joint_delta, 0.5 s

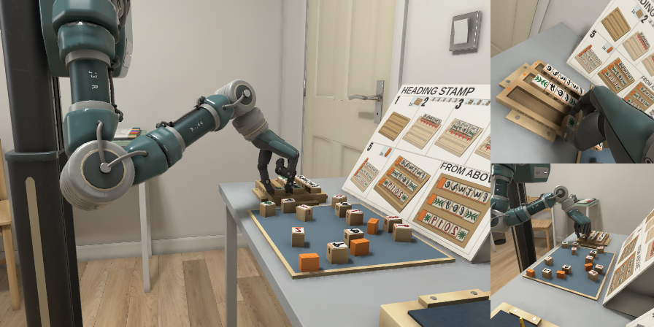R joints 0 27 -23 127 6 -83 35, 431 -126 37, 0 1 -100, 100 -1 0, 14, tips 15 27 124, 15 66 126, 7 45 62, -10 43 56, -22 42 51. Torso joints 727. Base. Camera 196 -936 263, 19 96 -20, 98 -19 0

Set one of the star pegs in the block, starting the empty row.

R514500505518511469497504t500497500i500504499m500499505r500500503l500498503 B500500500
